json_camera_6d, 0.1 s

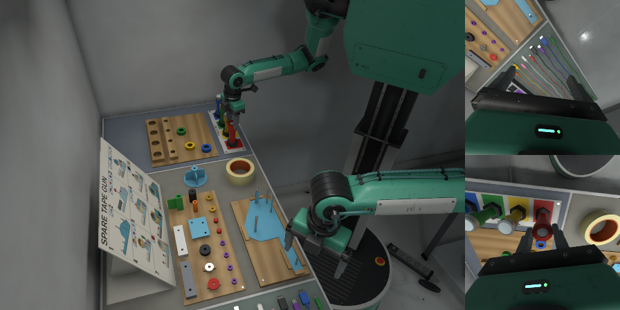R 0 -130 1389, 0 75 66, 52 56 -64, 41. L 180 232 764, 0 75 66, 82 37 -42, 110. Base. Camera 929, 1 -75 -66
{"right": {"position": [0.000, -0.130, 1.389], "rotation": [0.852, -0.346, 0.394, 0.524, 0.563, -0.639], "gripper": 0.041}, "left": {"position": [0.180, 0.232, 0.764], "rotation": [0.565, -0.541, 0.623, 0.825, 0.375, -0.423], "gripper": 0.110}, "base": [0.000, 0.000, 0.000]}

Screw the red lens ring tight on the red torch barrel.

{"right": {"position": [0.000, -0.130, 1.389], "rotation": [0.923, -0.251, 0.291, 0.384, 0.604, -0.698], "gripper": 0.031}, "left": {"position": [0.180, 0.232, 0.764], "rotation": [0.565, -0.541, 0.623, 0.825, 0.374, -0.424], "gripper": 0.110}, "base": [0.000, 0.000, 0.000]}
